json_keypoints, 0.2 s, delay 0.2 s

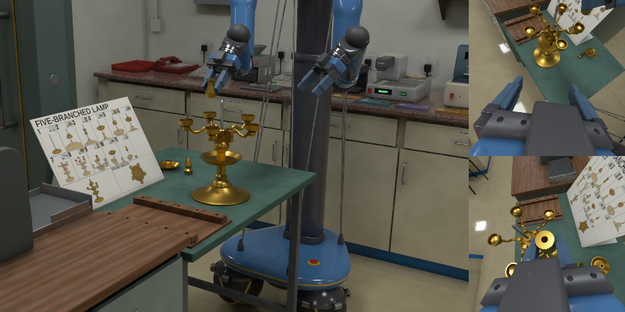R 608 -3 325, 74 3 -67, 4 -100 1, 35. L 443 255 324, 56 -44 -71, -62 -79 -1, 94. Base. Camera 2198 1083 673, -81 -51 -28, -54 84 2
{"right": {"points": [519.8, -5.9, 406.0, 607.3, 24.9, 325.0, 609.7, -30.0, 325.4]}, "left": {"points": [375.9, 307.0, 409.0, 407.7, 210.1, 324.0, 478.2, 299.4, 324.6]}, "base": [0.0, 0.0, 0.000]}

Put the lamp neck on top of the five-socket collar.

{"right": {"points": [571.8, 40.4, 439.0, 652.0, 85.0, 358.4, 663.4, 41.1, 358.2]}, "left": {"points": [375.3, 306.9, 408.9, 407.1, 209.9, 324.0, 477.6, 299.2, 324.5]}, "base": [0.0, -0.1, 0.000]}
